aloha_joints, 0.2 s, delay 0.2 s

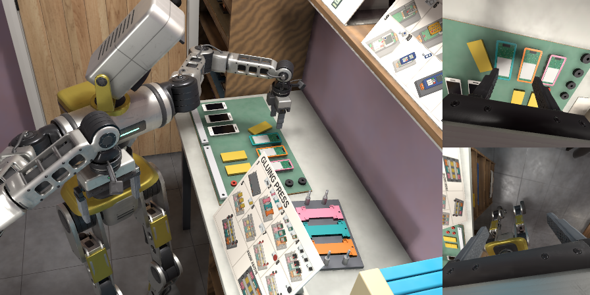R joints 107 41 -64 117 -59 115 -94, 307 -150 419, 0 0 -100, 0 -100 0, 110. L joints 105 138 -102 96 -101 89 23, 57 637 143, 0 0 -100, 90 -45 0, 64. Torso joints 464. Base. Camera 978 -427 1211, -57 49 -66, 62 78 5
[1.835, 2.407, -1.786, 1.677, -1.766, 1.557, 0.401, 0.58, 1.869, 0.717, -1.119, 2.043, -1.028, 2.010, -1.637, 1.00, 0.464, 0.000, 0.000, 0.000]

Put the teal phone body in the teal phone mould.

[1.876, 2.431, -1.977, 1.533, -1.796, 1.368, 0.307, 0.58, 1.868, 0.717, -1.119, 2.044, -1.030, 2.010, -1.638, 1.00, 0.465, 0.000, 0.000, 0.000]
